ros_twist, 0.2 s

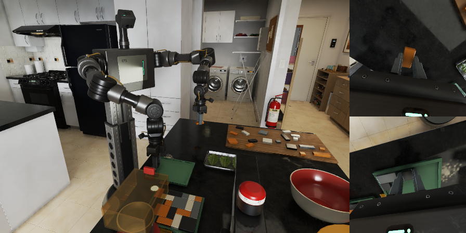R 587 -217 935, 0 0 -100, -45 89 0, 25. L 521 209 1012, 0 -1 -100, 86 -52 0, 25. Base. Camera 1210 -728 1496, -65 67 -36, 72 70 0

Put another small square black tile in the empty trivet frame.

right_twist: {linear: {x: -0.010, y: -0.010, z: -0.011}, angular: {x: 0.00, y: 0.00, z: 0.00}}
right_gripper: {position: 0.021}
left_twist: {linear: {x: 0.000, y: 0.000, z: 0.000}, angular: {x: 0.00, y: 0.00, z: 0.00}}
left_gripper: {position: 0.021}
cmd_vel: {linear: {x: 0.000, y: 0.000}, angular: {z: 0.00}}
